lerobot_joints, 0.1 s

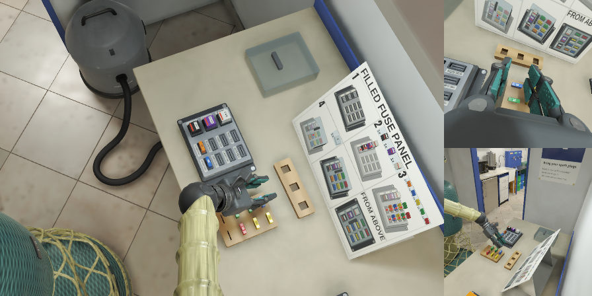R joints 140 30 37 124 58 51 109, 759 -135 106, 74 -6 -67, -8 -100 -1, 36. Torso joints 535. Camera 494 -359 1297, 18 29 -94, 88 -47 2
{"j1.pos": 140.2, "j2.pos": 29.5, "j3.pos": 37.2, "j4.pos": 124.3, "j5.pos": 58.0, "j6.pos": 51.3, "j7.pos": 109.3, "grip.pos": 32, "t1.pos": 535.5}

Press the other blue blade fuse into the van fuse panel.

{"j1.pos": 139.0, "j2.pos": 30.3, "j3.pos": 35.6, "j4.pos": 124.2, "j5.pos": 55.0, "j6.pos": 50.7, "j7.pos": 110.4, "grip.pos": 32, "t1.pos": 535.5}
